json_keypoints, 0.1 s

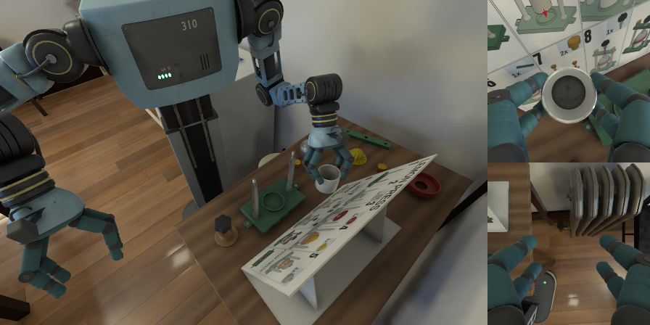R 444 -278 260, 49 10 -86, 20 -98 0, 69, tips 19 -43 131, 19 42 131, -19 43 131, -19 -42 131. L 409 256 144, 50 -12 -85, -24 -97 0, 44, tips 19 30 130, 19 -30 131, -19 -30 131, -19 31 131. Base. Camera 677 -77 620, -64 23 -73, 42 91 -7
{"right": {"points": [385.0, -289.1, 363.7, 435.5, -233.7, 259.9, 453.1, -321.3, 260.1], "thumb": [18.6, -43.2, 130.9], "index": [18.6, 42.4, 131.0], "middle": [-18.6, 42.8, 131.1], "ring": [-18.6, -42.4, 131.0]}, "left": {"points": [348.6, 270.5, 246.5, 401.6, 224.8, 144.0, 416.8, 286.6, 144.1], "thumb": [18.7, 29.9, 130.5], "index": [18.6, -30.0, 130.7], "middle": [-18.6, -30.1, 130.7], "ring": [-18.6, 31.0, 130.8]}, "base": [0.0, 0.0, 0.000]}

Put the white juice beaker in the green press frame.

{"right": {"points": [385.0, -289.1, 363.8, 435.4, -233.7, 259.9, 453.0, -321.3, 260.2], "thumb": [18.6, -42.7, 131.4], "index": [18.6, 43.3, 130.6], "middle": [-18.6, 42.8, 130.6], "ring": [-18.6, -43.3, 130.6]}, "left": {"points": [365.4, 218.4, 271.0, 426.5, 189.6, 168.9, 430.9, 238.1, 169.4], "thumb": [18.6, 21.1, 129.0], "index": [18.6, -14.6, 127.4], "middle": [-18.6, -14.5, 127.4], "ring": [-18.6, 15.6, 127.4]}}
